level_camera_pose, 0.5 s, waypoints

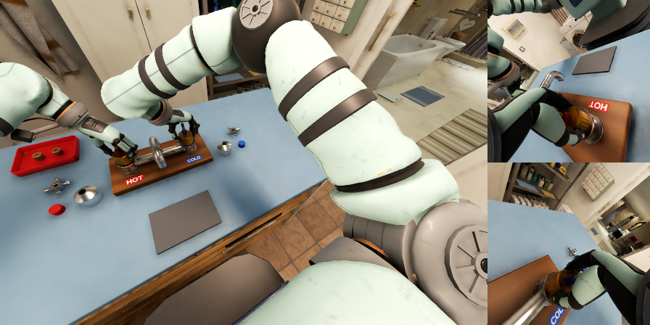R -155 376 383, 0 100 0, 72 0 70, 35, tips 13 15 104, 20 63 105, 5 62 105. L -312 378 294, 1 100 0, -100 1 1, 35, tips 13 -16 104, 20 -63 105, 5 -63 105. Base. Camera 466, 7 79 60, 100 -8 0
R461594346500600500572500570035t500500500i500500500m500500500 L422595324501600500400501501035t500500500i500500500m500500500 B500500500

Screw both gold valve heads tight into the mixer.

R461594346500600500566500575041t500497500i500503500m500503500 L422595323500600500400500493040t500503500i500497500m500497500
